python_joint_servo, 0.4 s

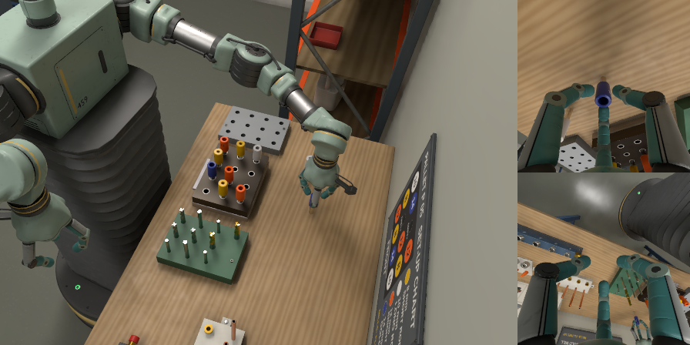R joints 102 80 -75 139 -118 133 103, 281 -353 280, 0 0 -100, 0 100 0, 45, tips 0 -31 146, 26 15 146, -26 15 146. L joints 80 8 -83 38 -133 103 -82, 659 124 81, 0 0 -100, 18 -98 0, 32, tips 0 24 147, 21 -12 147, -21 -12 147. Torso joints 406. Base. Camera 759 -586 1041, -22 58 -78, 91 41 5
right.servo_j([1.772, 1.405, -1.316, 2.431, -2.053, 2.321, 1.796])
right.gripper.move(0.045)
right.move_thumb(0.000, -0.031, 0.146)
right.move_index(0.026, 0.015, 0.146)
right.move_middle(-0.026, 0.015, 0.146)
left.servo_j([1.388, 0.142, -1.443, 0.671, -2.321, 1.798, -1.428])
left.gripper.move(0.032)
left.move_thumb(0.000, 0.024, 0.147)
left.move_index(0.021, -0.012, 0.147)
left.move_middle(-0.021, -0.012, 0.147)
torso.move(0.406)
base.move(0.000, 0.000, 0.000)

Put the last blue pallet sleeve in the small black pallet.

right.move_index(0.026, 0.015, 0.147)
right.move_middle(-0.026, 0.015, 0.147)
left.servo_j([1.378, 0.139, -1.442, 0.661, -2.321, 1.784, -1.428])
left.gripper.move(0.006)
left.move_thumb(0.000, 0.015, 0.147)
left.move_index(0.013, -0.007, 0.147)
left.move_middle(-0.012, -0.007, 0.147)
